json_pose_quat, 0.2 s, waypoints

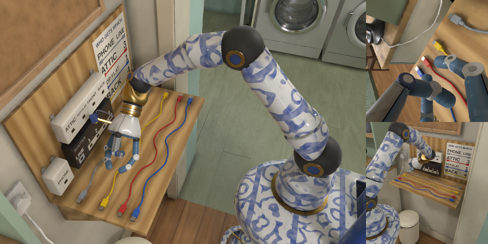R 568 147 99, 2 78 -62, 1 -62 -78, 31, tips 0 29 102, 18 10 146, -18 10 146. Base. Camera 224 568 827, 22 -65 -73, -95 -33 0
{"arm": {"position": [0.568, 0.147, 0.099], "rotation": [0.434, -0.901, -0.001, -0.011], "gripper": 0.031, "thumb": [0.000, 0.029, 0.102], "index": [0.018, 0.010, 0.146], "middle": [-0.018, 0.010, 0.146]}, "base": [0.000, 0.000, 0.000]}

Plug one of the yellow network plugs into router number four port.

{"arm": {"position": [0.574, 0.174, 0.070], "rotation": [0.450, -0.893, 0.000, -0.009], "gripper": 0.030, "thumb": [0.000, 0.028, 0.101]}}
